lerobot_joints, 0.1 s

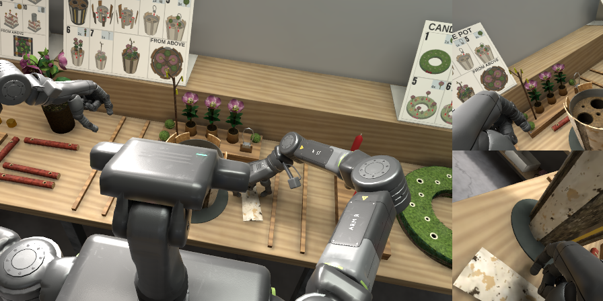R joints 96 25 -127 70 -27 51 89, 498 -97 878, 0 0 -100, -24 97 0, 38, tips 15 10 114, 15 84 115, 7 43 74, -10 40 66, -21 40 60. L joints 87 82 -60 115 104 -63 24, 420 286 1179, 4 -39 -92, -94 28 -16, 26, tips 15 -18 124, 15 -75 125, 7 -44 74, -10 -40 66, -22 -39 59. Torso joints 327. Base. Camera -194 -88 1796, 68 8 -73, 17 -98 6
{"right_j1.pos": 95.9, "right_j2.pos": 24.9, "right_j3.pos": -126.8, "right_j4.pos": 70.0, "right_j5.pos": -27.4, "right_j6.pos": 51.3, "right_j7.pos": 88.9, "right_grip.pos": 40, "right_thumb_x.pos": 14.9, "right_thumb_y.pos": 10.3, "right_thumb_z.pos": 114.4, "right_index_x.pos": 15.1, "right_index_y.pos": 83.5, "right_index_z.pos": 115.3, "right_middle_x.pos": 6.5, "right_middle_y.pos": 43.3, "right_middle_z.pos": 73.9, "right_ring_x.pos": -9.9, "right_ring_y.pos": 40.4, "right_ring_z.pos": 66.1, "right_little_x.pos": -21.1, "right_little_y.pos": 39.5, "right_little_z.pos": 59.6, "left_j1.pos": 87.1, "left_j2.pos": 82.1, "left_j3.pos": -60.3, "left_j4.pos": 114.9, "left_j5.pos": 103.9, "left_j6.pos": -63.0, "left_j7.pos": 23.5, "left_grip.pos": 27, "left_thumb_x.pos": 15.0, "left_thumb_y.pos": -18.2, "left_thumb_z.pos": 124.2, "left_index_x.pos": 14.9, "left_index_y.pos": -74.9, "left_index_z.pos": 125.4, "left_middle_x.pos": 6.5, "left_middle_y.pos": -43.7, "left_middle_z.pos": 73.9, "left_ring_x.pos": -9.8, "left_ring_y.pos": -40.3, "left_ring_z.pos": 65.8, "left_little_x.pos": -21.7, "left_little_y.pos": -39.4, "left_little_z.pos": 59.5, "t1.pos": 327.2, "forward.pos": 0.0, "left.pos": 0.0, "turn_left.pos": 0.0}

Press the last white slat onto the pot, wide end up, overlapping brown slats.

{"right_j1.pos": 94.4, "right_j2.pos": 24.5, "right_j3.pos": -126.7, "right_j4.pos": 69.0, "right_j5.pos": -27.6, "right_j6.pos": 50.7, "right_j7.pos": 88.0, "right_grip.pos": 40, "right_thumb_x.pos": 14.9, "right_thumb_y.pos": 10.7, "right_thumb_z.pos": 114.5, "right_index_x.pos": 15.1, "right_index_y.pos": 83.7, "right_index_z.pos": 115.2, "right_middle_x.pos": 6.5, "right_middle_y.pos": 43.6, "right_middle_z.pos": 73.2, "right_ring_x.pos": -9.9, "right_ring_y.pos": 40.2, "right_ring_z.pos": 65.5, "right_little_x.pos": -20.8, "right_little_y.pos": 39.5, "right_little_z.pos": 59.6, "left_j1.pos": 87.1, "left_j2.pos": 82.1, "left_j3.pos": -60.4, "left_j4.pos": 114.9, "left_j5.pos": 103.9, "left_j6.pos": -63.0, "left_j7.pos": 23.5, "left_grip.pos": 28, "left_thumb_x.pos": 14.8, "left_thumb_y.pos": -17.8, "left_thumb_z.pos": 124.2, "left_index_x.pos": 15.5, "left_index_y.pos": -74.1, "left_index_z.pos": 125.4, "left_middle_x.pos": 6.5, "left_middle_y.pos": -43.7, "left_middle_z.pos": 73.4, "left_ring_x.pos": -9.8, "left_ring_y.pos": -40.0, "left_ring_z.pos": 66.1, "left_little_x.pos": -21.5, "left_little_y.pos": -39.5, "left_little_z.pos": 59.6, "t1.pos": 327.3, "forward.pos": 0.1, "left.pos": 0.0, "turn_left.pos": 0.0}
